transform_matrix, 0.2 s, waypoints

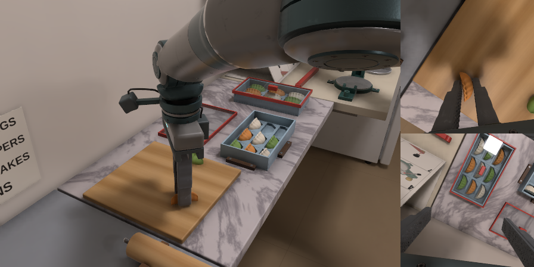R 611 -409 225, 0 0 -100, 0 100 0, 128. L 669 132 28, 0 0 -100, 43 -90 0, 21. Camera 533 654 473, 17 -85 -50, -98 -19 0
right matrix: -1.000 0.000 -0.002 0.611 0.000 1.000 0.001 -0.409 0.002 0.001 -1.000 0.225; gripper: 0.128
left matrix: 0.903 0.430 0.004 0.669 0.430 -0.903 0.003 0.132 0.005 -0.002 -1.000 0.028; gripper: 0.021

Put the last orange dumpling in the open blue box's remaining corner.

right matrix: -1.000 0.000 -0.001 0.611 0.000 1.000 0.000 -0.409 0.001 0.000 -1.000 0.225
left matrix: 0.903 0.429 0.003 0.669 0.429 -0.903 0.007 0.132 0.005 -0.005 -1.000 0.031; gripper: 0.019
